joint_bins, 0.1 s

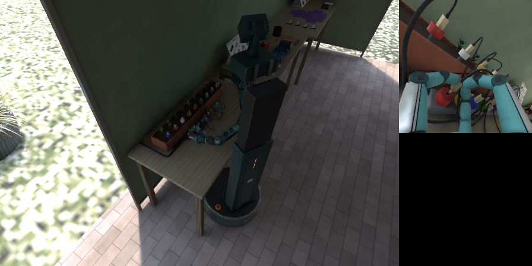R joints -87 -21 84 -109 -41 -160, 306 231 904, 99 15 2, 14 -96 25, 5, tips 0 -20 136, 4 2 135, -8 5 135. Torso joints 762. Base. Camera -812 732 2154, 61 -31 -73, -46 -89 -1

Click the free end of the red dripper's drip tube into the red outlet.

128 129 125 126 127 131 25 128 128 128 128 128 128 128 128 128 128 128 128 128
